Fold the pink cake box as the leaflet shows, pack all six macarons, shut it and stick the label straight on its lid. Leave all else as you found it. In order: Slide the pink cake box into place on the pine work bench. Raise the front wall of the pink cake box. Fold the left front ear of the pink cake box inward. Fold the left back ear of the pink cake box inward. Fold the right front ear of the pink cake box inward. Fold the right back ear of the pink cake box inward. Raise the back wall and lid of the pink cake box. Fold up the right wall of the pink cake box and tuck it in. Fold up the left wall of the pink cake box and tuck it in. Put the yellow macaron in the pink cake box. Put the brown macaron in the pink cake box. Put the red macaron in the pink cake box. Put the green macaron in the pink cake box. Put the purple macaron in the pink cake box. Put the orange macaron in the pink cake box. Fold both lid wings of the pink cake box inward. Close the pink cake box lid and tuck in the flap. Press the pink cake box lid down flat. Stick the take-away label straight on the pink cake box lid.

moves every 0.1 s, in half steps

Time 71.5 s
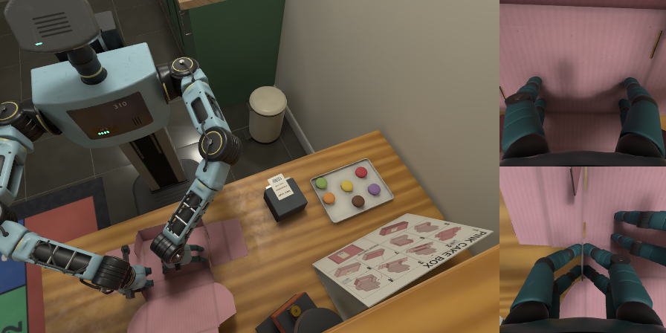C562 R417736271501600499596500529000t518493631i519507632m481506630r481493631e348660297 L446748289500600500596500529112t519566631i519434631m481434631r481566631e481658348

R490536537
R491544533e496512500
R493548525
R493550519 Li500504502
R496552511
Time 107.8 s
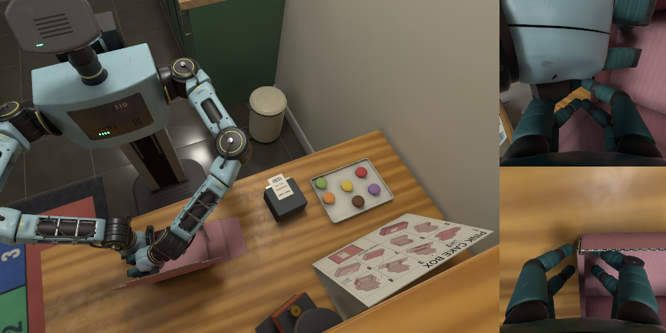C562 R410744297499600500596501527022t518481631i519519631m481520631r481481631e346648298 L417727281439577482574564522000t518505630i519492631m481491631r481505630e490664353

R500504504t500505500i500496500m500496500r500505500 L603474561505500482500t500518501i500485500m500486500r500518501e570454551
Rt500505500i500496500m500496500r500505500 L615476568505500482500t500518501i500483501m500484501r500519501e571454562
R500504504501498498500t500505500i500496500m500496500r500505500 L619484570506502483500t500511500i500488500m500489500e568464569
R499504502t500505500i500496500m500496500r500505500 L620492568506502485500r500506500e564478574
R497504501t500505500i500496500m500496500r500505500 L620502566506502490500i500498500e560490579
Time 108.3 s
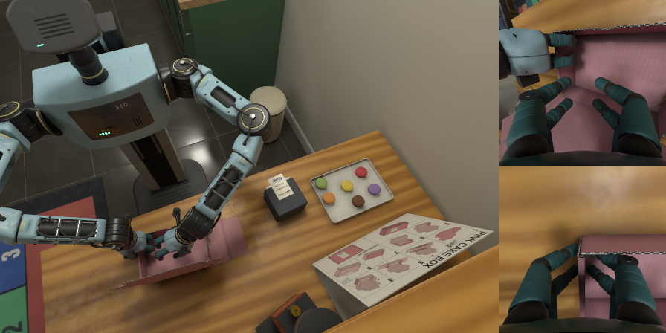C562 R410745298499600500596501528007t518489631i519513631m481514631r481489631e345649298 L441723294448584484581554524033t518525631i519476631m481476631r481524631e506656367

Rt500505500i500496500m500496500r500505500 L621506564505502491500t500499500e554500581
R499504502t501500500i500501500m500496500r500505500 L623510565505500493500i500501500m500501500e548504581
R499504502t500501500i500499500m500499500r500501500 L623512565503500493500e542504585
Rt500506497i500492497m500493497r500508496 L623512565e534504578
R499504502t500511495i500484493m500486493r500515492 L621516564502502494500r500499500
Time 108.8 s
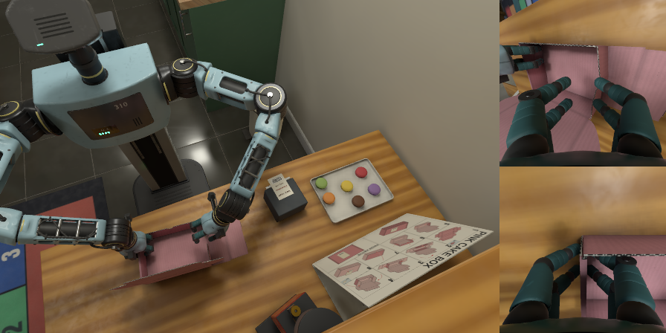C562 R410745298499600500596501528003t519492631i519511631m481511631r481492631e345649298 L467725307453587485583549525032t518524631i519476632m481476631r481524631e516656385

R499510502t500513493i500481490m500482490r500519489 L616530562502502494500
R497518501t500512494m500482491r500518490 L607552561
Rm500483492 L594576556503500497500
R497516501i500483492 L578592547
L549584529
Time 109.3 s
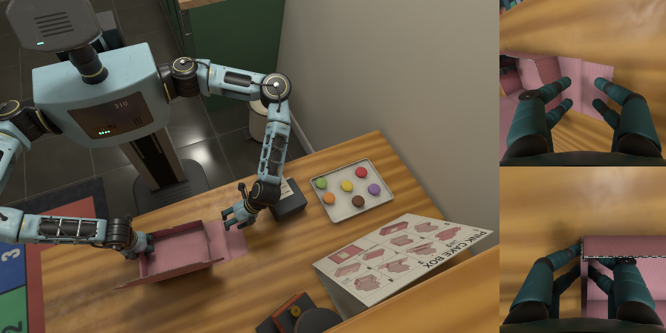C562 R410746298500600500596500528000t519493630i519510630m481510630r481493630e346650298 L489737320454588487584548525031t518524631i519476632m481477631r481523631e519661398

L520566514e498514493
L487538499
L469514492
L469490492
L474476494t500500501
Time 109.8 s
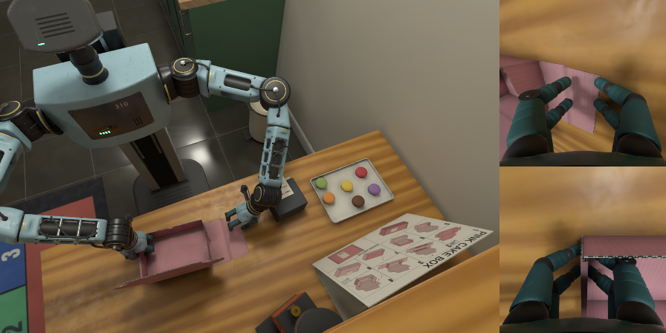C562 R410746298499600500596501528000t519493630i519510630m481509630r481493630e346650298 L490744321456589486585546525033t518525631i519476632m481477631r481527631e519662397

L476466495t500496499i500505498m500504499r500494499
R497514501501500498500 L476456495t500491498i500510497m500509498r500487497
L469454492
L459456489
L449462487m500502499
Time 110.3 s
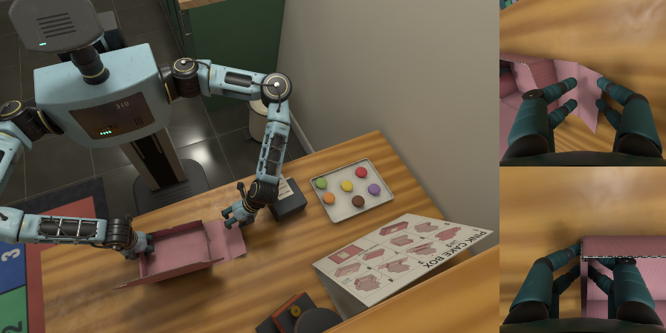C562 R410746298500600500596500528000t519493630i519509630m481509630r481492630e345650298 L487736320456589487585545525026t519527631i519485629m481485629r481528631e519659398

L440470483
L426484480t500492499i500502500m500501500r500488498
L429496479m500502500
L481490488i500503499m500503499r500496499e497496490
L545478500499500504500t500505502i500499500m500499500r500501501e504490519
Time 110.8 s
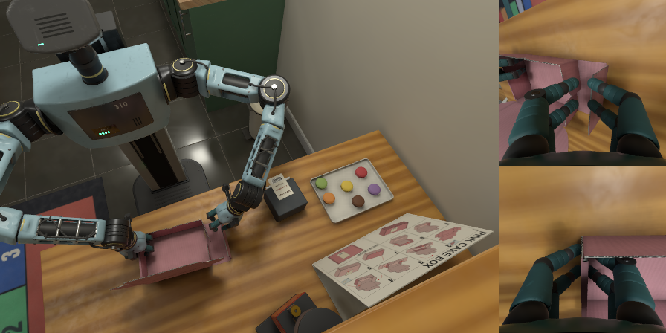C562 R410746298500600500596500528000t519493630i519510630m481509630r481493630e345650298 L476731317456589488585546525011t519514628i519487629m481487629r481515629e518658393

L591492514498500506500t500505502i500497501m500497501r500503501
L603516522497500507500t500505501i500495501m500495501r500504501
L575524518t500505501i500490502m500491502r500507502
L539516511t500504501i500492502
hold
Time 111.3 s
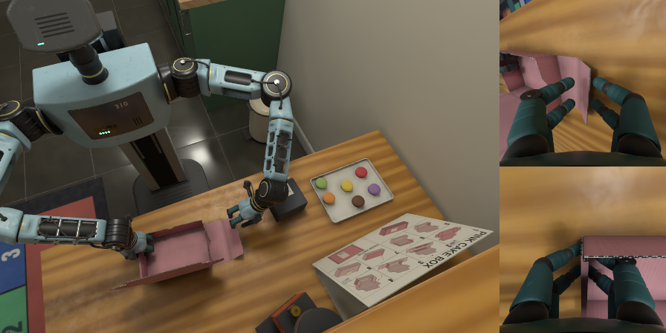C562 R410746298500600500596500528000t519493630i519510630m481509630r481493630e345650298 L492732320452587486583550525026t519522631i519480630m481479630r481521631e520659399

L500500500500500500500
L498500499
hold
hold
L492526493499502502500
L482546485499504504500t500495500i500505500m500504500r500495500
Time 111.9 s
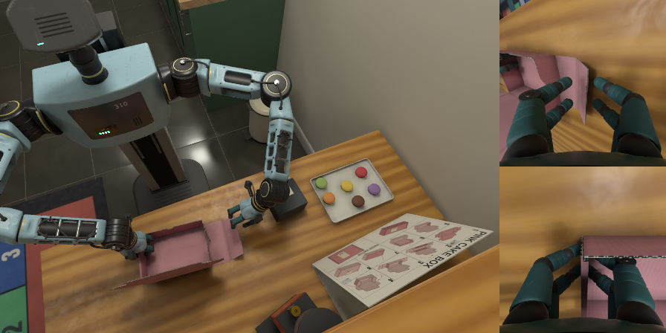C562 R410746298500600500596500528000t519493630i519510630m481509630r481493630e345650298 L492733320452586486583550524029t519523631i519477631m481477631r481523631e520660399

L465546480503504493500
L451526481508502475500t500495500i500505500r500495500
L446504484509500461500t500495500i500505500m500504500r500495500e489470451
Re509506499 L446492485509500454500t500496500i500504500m500504500r500495500e483458444
L450490485509500454500
